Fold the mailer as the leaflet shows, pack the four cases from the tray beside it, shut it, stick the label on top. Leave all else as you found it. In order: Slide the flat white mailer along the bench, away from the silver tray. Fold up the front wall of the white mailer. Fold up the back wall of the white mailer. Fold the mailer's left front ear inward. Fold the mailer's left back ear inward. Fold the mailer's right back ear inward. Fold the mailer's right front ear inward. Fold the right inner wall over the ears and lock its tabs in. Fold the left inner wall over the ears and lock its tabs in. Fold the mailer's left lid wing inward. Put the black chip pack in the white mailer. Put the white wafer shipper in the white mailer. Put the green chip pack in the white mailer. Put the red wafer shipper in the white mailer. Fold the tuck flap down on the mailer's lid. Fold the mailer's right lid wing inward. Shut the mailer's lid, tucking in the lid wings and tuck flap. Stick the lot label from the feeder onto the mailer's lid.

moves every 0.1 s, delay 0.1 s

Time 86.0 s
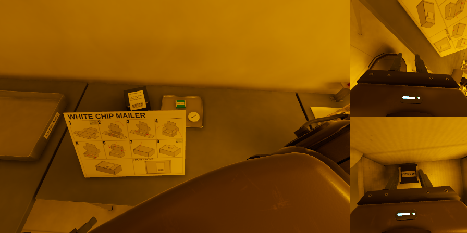C557 R620685296513585551597500476053e612557290 L428668252527574561573443537035e376557176

hold
R500498499
R498488492
R496474483
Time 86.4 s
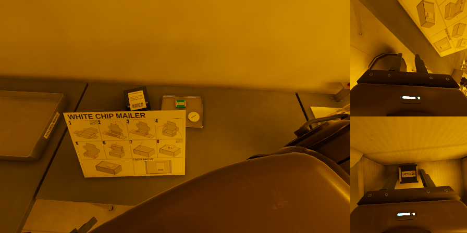C557 R620683294512585551597500476062e612556290 L428668252527574561573443537035e376557175

R495460475
R493451470
R483453472500499501500
R471462479500498501500
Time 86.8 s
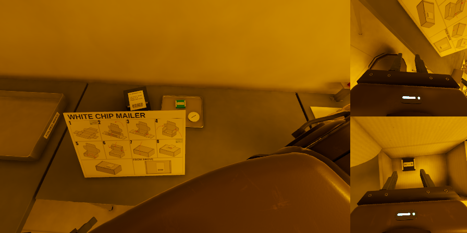C557 R615664283512585551597500477062e613544289 L428668253527574561573443537035e376557176

R456475489500496502500
R442488499500494503503
R437497509500492504500
R438503516500491504504
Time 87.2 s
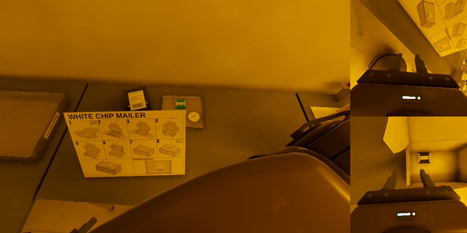C557 R592657283505586551599503485062e613543290 L428668253527574561573443537035e377557176

R441508524500489503500
R446512532501488502500
R452513539502487501500
R457513544502487501503
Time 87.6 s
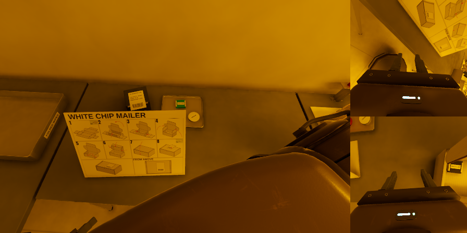C557 R568662297493585552600506503066e613546290 L428668253527574561573443537035e377557176

R461511549501487501500
R464510551501487500500
R467508551501487499500
R467506552501487499500
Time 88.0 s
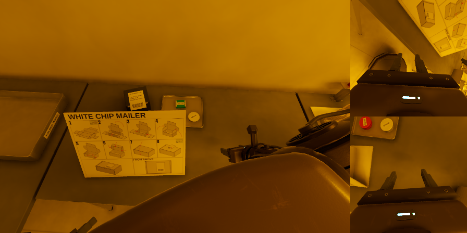C557 R552667320483584552597505523069e612548291 L428668252527574561573443537035e377557175

R467505552500488499500
R466504551500488498504
R466504550500488497500
R466505549500488497500
